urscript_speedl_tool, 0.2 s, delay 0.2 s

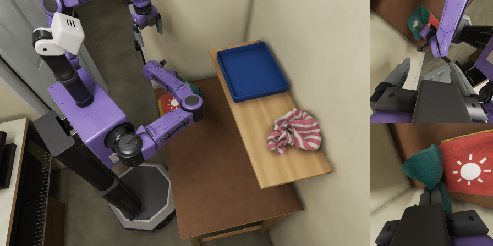R -106 1028 862, 59 80 13, -78 60 -17, 7. L -206 693 865, 0 100 -1, -73 0 -68, 94. Base. Camera 1223, -7 85 52, 100 8 0

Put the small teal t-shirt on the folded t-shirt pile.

speedl(in_tool([0.001, 0.073, -0.005, 0.26, -0.01, 0.01]), a=5) # right
rq_move(240) # right
speedl(in_tool([0.000, 0.000, 0.000, 0.00, 0.00, 0.00]), a=5) # left
rq_move(0) # left
set_base([0.000, 0.000, 0.00])
